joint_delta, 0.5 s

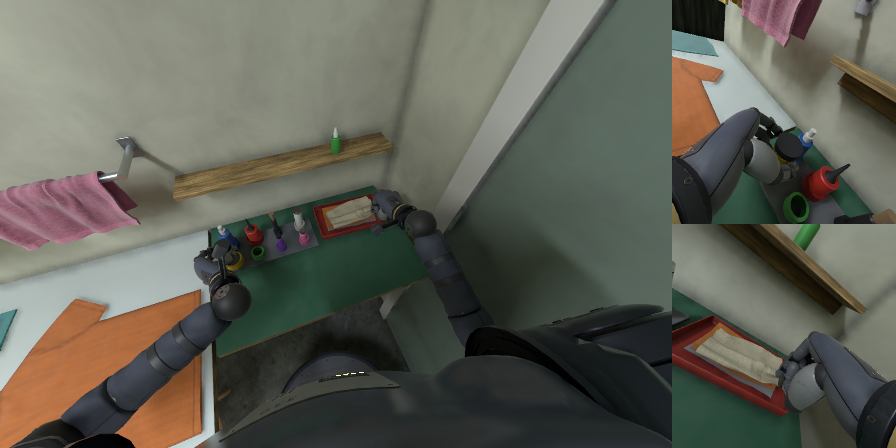R joints 0 18 -2 109 19 -46 5, 559 -249 76, 40 10 -91, 91 7 41, 0, tips 21 44 80, 18 48 124, 6 44 74, -10 40 66, -23 39 59. L joints 12 38 -53 119 -34 -88 155, 503 219 99, 83 -19 -52, -23 -97 0, 24, tips 15 -20 124, 15 -73 125, 6 -45 62, -10 -42 56, -22 -41 51. Torso joints 729. Base. Camera 122 -17 651, 58 -14 -81, -23 -97 0

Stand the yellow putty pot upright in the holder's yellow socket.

R500500500500500501500500t500500501i500499500m500500501r500500501l500500500 L489493492452482534534484t501490498i501510498m500500500r500500500l500500500 B500500500
